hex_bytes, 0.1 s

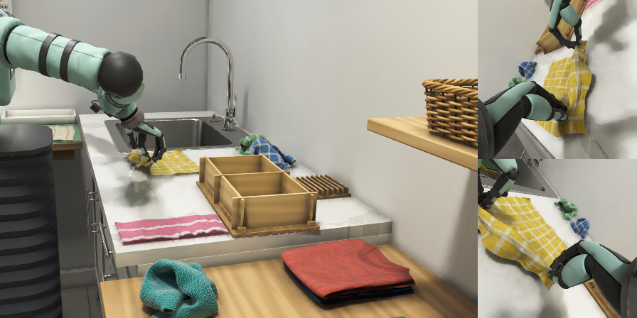R -230 392 1378, 0 100 0, 88 0 48, 1, tips 13 34 102, 17 47 104, 3 48 104. L -303 402 1535, 0 100 0, -96 0 27, 0, tips 13 -34 106, 20 -45 106, 4 -37 105. Base. Camera 443, 1 27 96, 100 -3 0

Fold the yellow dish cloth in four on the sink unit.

7FB8257DC80180080EFEF8008008008008008008008008007E67E27DB7FF8027E2FFF800800800800800800800800800800800800
